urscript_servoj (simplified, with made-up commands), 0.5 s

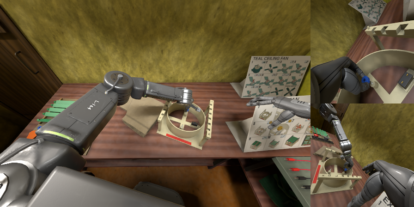R joints -11 85 18 116 115 -50 -23, 450 -302 1083, 11 28 -95, 71 65 27, 81, tips 13 -10 103, 18 89 104, 3 90 105, -11 90 102, -24 88 86. L joints 84 6 -111 74 53 -48 70, 589 -74 879, -1 -1 -100, -94 34 0, 7, tips 12 -25 104, 13 -52 106, 6 -38 53, -8 -36 47, -18 -35 43. Torso joints 747. Base. Head 14 49. Camera 129 17 1415, 64 16 -75, 24 -97 0
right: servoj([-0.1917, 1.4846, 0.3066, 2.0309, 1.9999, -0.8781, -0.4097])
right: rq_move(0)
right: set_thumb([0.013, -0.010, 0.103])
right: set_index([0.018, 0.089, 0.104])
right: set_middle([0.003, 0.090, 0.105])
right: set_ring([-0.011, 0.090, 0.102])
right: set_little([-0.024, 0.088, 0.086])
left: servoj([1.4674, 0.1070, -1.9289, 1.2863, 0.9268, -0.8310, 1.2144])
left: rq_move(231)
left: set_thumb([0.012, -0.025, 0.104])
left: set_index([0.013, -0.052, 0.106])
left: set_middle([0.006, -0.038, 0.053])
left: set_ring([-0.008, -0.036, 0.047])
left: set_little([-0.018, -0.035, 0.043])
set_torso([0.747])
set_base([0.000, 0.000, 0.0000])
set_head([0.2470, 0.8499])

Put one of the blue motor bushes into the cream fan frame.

right: servoj([-0.1942, 1.4822, 0.3044, 2.0315, 1.9971, -0.8754, -0.4118])
left: servoj([1.4369, 0.0999, -1.9413, 1.2505, 0.9192, -0.7909, 1.2147])
left: rq_move(255)
left: set_thumb([0.013, -0.037, 0.101])
left: set_index([0.014, -0.039, 0.102])
left: set_little([-0.018, -0.034, 0.044])
set_torso([0.749])
